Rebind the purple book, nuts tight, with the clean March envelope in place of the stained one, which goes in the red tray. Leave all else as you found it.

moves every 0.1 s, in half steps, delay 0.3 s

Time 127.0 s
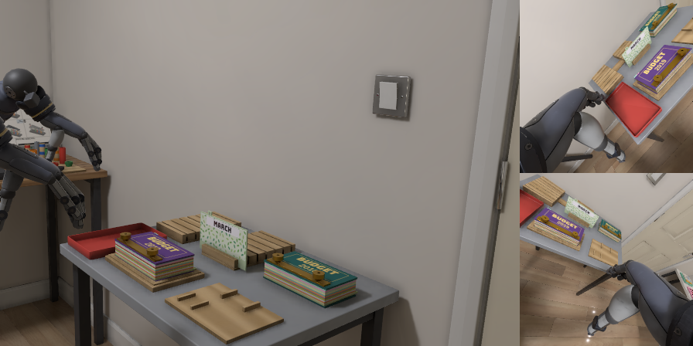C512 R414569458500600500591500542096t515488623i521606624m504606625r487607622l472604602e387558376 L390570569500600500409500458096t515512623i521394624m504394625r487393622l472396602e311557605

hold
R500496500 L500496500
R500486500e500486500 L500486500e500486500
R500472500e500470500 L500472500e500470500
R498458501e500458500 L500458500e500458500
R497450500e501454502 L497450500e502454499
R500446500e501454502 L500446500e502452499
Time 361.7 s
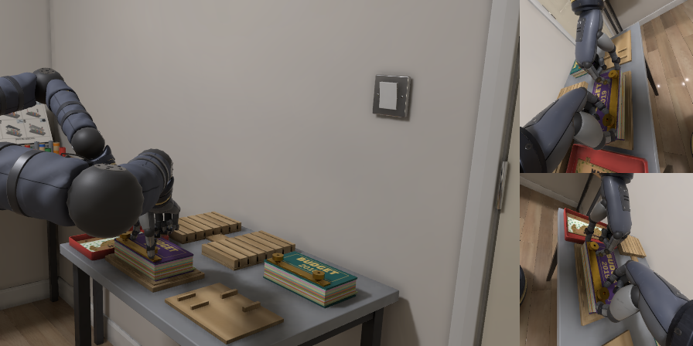C512 R449601520501600500479500598018t515524624i516570625m507544573r490541565l479539559e455548418 L428601543499600501402499520018t515476624i515429625m507457574r490460566l478461559e363527611

R500500500500390500500m500500501 L500500500501390502500
R498500501500392500500t500504500i499496500 L500500500500392500500t500497500i500504500e572520430
R498498501500400500500 L497500500501400502500
R500498500499422498500t500504500i500496500 L497500500501422502500i500505500
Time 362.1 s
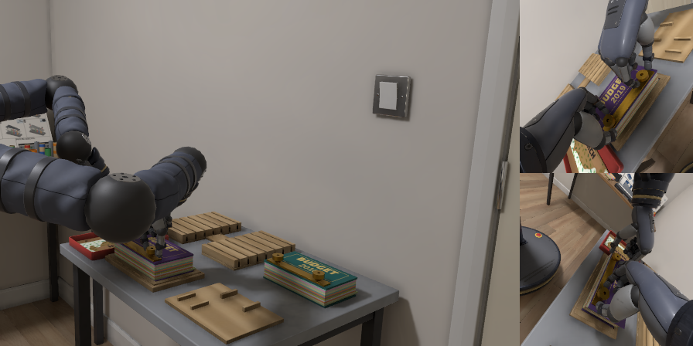C512 R449601520500600500426500567018t515524624i516570625m507544574r490541566l479539559e456553428 L429601543500600500409500459018t515476624i515429625m507457574r490460566l478461559e374530603

R500500500499458498500t501504499i501495499 L499502498501458502500t500497501i500504500
R500500500499496498500t503523493i504477492m500500498r500500498l500500499 L500500500501496502500t500497500i500504499
R499500498499528498500t505540481i507461480m500500497r500500497l501500497 L500500500500528500500t502477493i504523492m500500498r500499498l501500498
R500500497499556498500t507548471i510453469m500500497 L500500500500556500500t505460480i508539479m500500497r500500497e473478533
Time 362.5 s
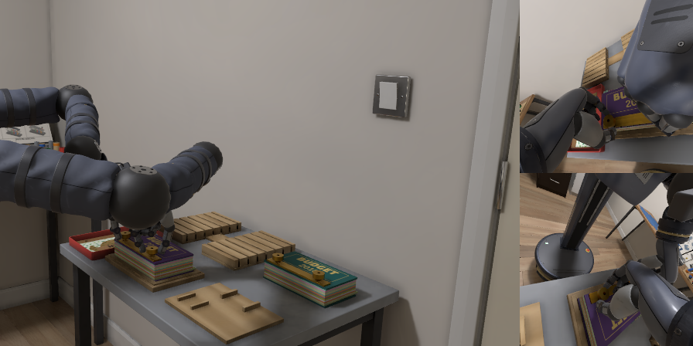C512 R449601520500600501400500499012t515528624i515567625m507543574r490541566l479539559e458553448 L429601543500600500460500408013t515473624i515433625m507457574r490460566l478461559e386535590

R500500497500582500500t508545474i509457473m500500497r500500497l501501497 L499500498500580500500t505458478i508540477m500500497r500500497l501500497
R501500494500598500500t512538479i507462478m500500497r500500497 L500498500500598500500t505462482i507535482m500500497r500500497e440474560
R501500492500608500500t515527487i505469485m500500497l500500498 L500498500500606500500t503467485i505530486m500500497r500500497l500500498
R505502488499608498500t506502500i503482492m500500497r500500497l500500498e485484406 L497502500500606500500t502473489i504524490m500500497r500500497l500500498e421484565
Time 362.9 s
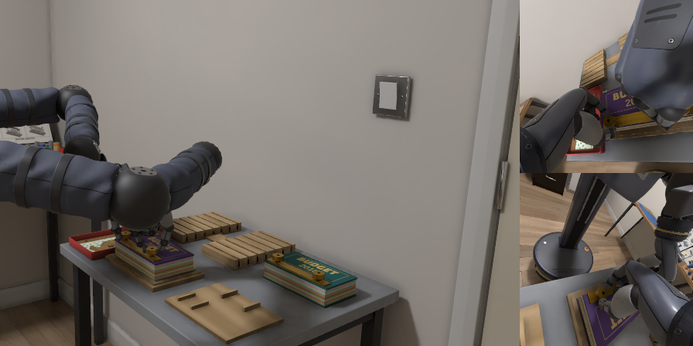C512 R449601521500600500402500518003t510534622i516561624m507544572r490540563l479539557e458554443 L429601543500600500443500418008t515471624i516438624m507457572r490460564l479461558e384533593

R507500486500600500500t506495504i501491497m500500497l500500498e485478422 L499504498500600500500t500481494i503518494m500500497r500500497l500500498
R507500486500592500500t504487506i499498499m500500497r500501497l500501498 L499500498500592500500t499487496i500513496m500500497l501499498
R505500488500582500500t504483507i498501500m500500497l500501498 L499500498500582500500t500491498i499509498m500500497r500499497l500499498
R501504489501572502500t504482507i499503501m500500497 L500502500500572500500t500493498i500506498m500500497l500499498e474462509
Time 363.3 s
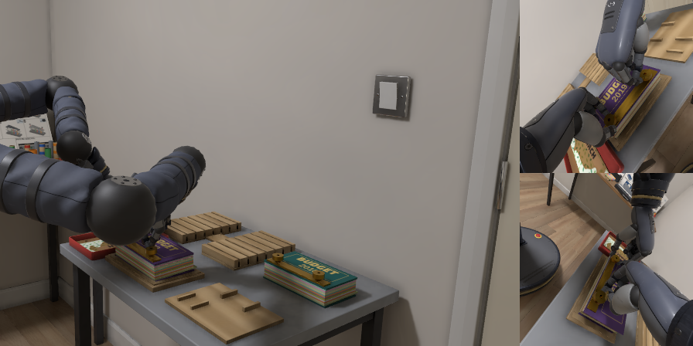C512 R448601521501600500447501585000t512555614i519554622m507544568r491540559l479540554e455552422 L429601543500600500401500486008t516470624i518438625m507456568r490460560l479461555e366528608

R498506494500566500500t503487506i499501501m500501498r499501499l500501499e494508487 L500502500498566501500t501496499i500503499m500499498
R497506497500562500500t502480507i498509503m499499505r499499505l500499504 L501498502498560501500t501498499i500499500r499498500
R499504498500558500500t502481505i498508502 L504498502499556498500t500499500i500499501m500500502r499499501l500500501
R499504498502554499500t503481504i498510502 L504500502499552498500t499504502i499494502m499500507r500500506l500500505e496534511
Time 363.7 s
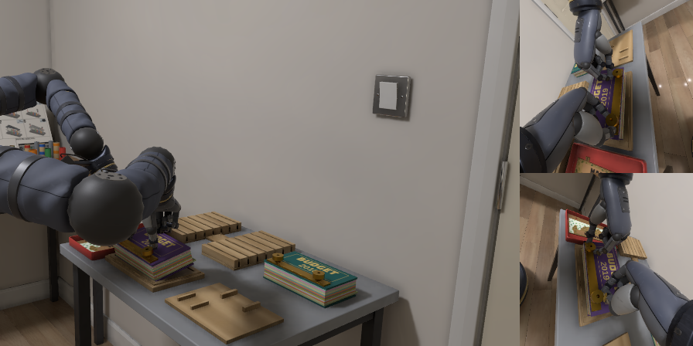C512 R449601520500600499502501600000t513545619i517557623m507544564r491541557l478541552e453551416 L428602543500600501410499543005t515469624i516441624m507456564r490459557l479459552e361521611

R499504498502554499500t506483503i498511502m500500502r500500502l500500502 L502500499500552500500i499495501m499501506r500502507l500501505e494574521
R496506498500558500500t508485503i498513503m500500502r500500502l500500502 L500500500500558500500i499495501m500500504r500500504l500501503e497594518
R494506499500572503500t510486503i497514503m500500502 L500502503500572500500t499502500m500500502r500500502l500500502e508606506
R491506502500586503500t512486503i496516504m500500502r500500502l500500502 L498504504500586500500t498502500m500500502r500500502
